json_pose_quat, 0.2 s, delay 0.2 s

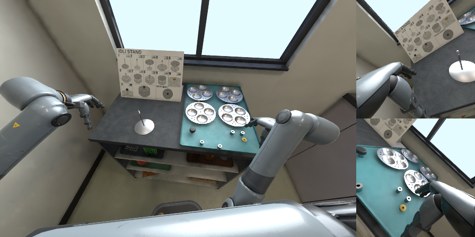R 387 -388 75, 0 0 -100, 100 0 0, 96, tips 17 -13 122, 29 106 123, 6 107 125, -18 107 121. L 496 319 164, 1 1 -100, -100 1 -1, 96, tips 17 13 122, 29 -106 123, 6 -107 125, -18 -107 121. Base. Head -5 50. Camera 127 -7 546, 64 -6 -77, -9 -100 0
{"right": {"position": [0.387, -0.388, 0.075], "rotation": [0.001, -0.707, -0.707, 0.000], "gripper": 0.096, "thumb": [0.017, -0.013, 0.122], "index": [0.029, 0.106, 0.123], "middle": [0.006, 0.107, 0.125], "ring": [-0.018, 0.107, 0.121]}, "left": {"position": [0.496, 0.319, 0.164], "rotation": [0.007, -0.704, 0.711, 0.001], "gripper": 0.096, "thumb": [0.017, 0.013, 0.122], "index": [0.029, -0.106, 0.123], "middle": [0.006, -0.107, 0.125], "ring": [-0.018, -0.107, 0.121]}, "base": [0.000, 0.000, 0.000], "head": [-0.091, 0.872]}

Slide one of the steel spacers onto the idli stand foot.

{"right": {"position": [0.387, -0.388, 0.074], "gripper": 0.074, "middle": [0.006, 0.048, 0.089], "ring": [-0.013, 0.047, 0.094]}, "left": {"position": [0.495, 0.318, 0.164]}, "base": [0.000, 0.000, -0.001]}
